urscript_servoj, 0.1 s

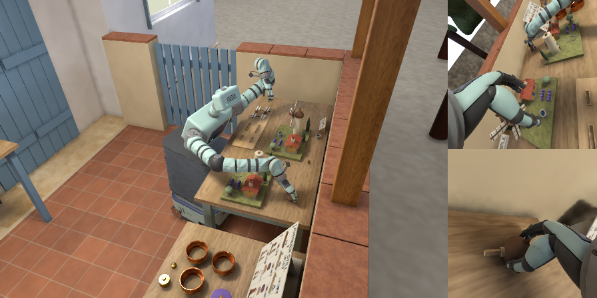R joints 113 55 -80 66 88 -76 101, 802 -215 27, 13 22 -97, 86 -52 0, 47, tips 13 10 105, 20 70 105, 6 69 105. L joints 126 95 -32 117 165 -127 81, 404 229 299, -1 1 -100, -85 52 1, 62, tips 12 -2 105, 20 -77 105, 5 -77 106. Torso joints 50. Base. Camera 1211 -1339 1231, -47 64 -60, 82 57 -4
servoj([1.9739, 0.9665, -1.3904, 1.1541, 1.5287, -1.3184, 1.7589]) # right
rq_move(106) # right
set_thumb([0.013, 0.010, 0.105]) # right
set_index([0.020, 0.070, 0.105]) # right
set_middle([0.006, 0.069, 0.105]) # right
servoj([2.1980, 1.6569, -0.5623, 2.0429, 2.8763, -2.2131, 1.4185]) # left
rq_move(58) # left
set_thumb([0.012, -0.002, 0.105]) # left
set_index([0.020, -0.077, 0.105]) # left
set_middle([0.005, -0.077, 0.106]) # left
set_torso([0.050])
set_base([0.000, 0.000, 0.0000])

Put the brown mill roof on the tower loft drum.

servoj([1.9980, 0.9710, -1.3783, 1.1474, 1.5564, -1.3528, 1.7490]) # right
rq_move(153) # right
set_thumb([0.014, 0.030, 0.102]) # right
set_index([0.019, 0.058, 0.104]) # right
set_middle([0.006, 0.058, 0.103]) # right
servoj([2.1972, 1.6570, -0.5621, 2.0433, 2.8757, -2.2124, 1.4180]) # left
set_index([0.020, -0.076, 0.105]) # left
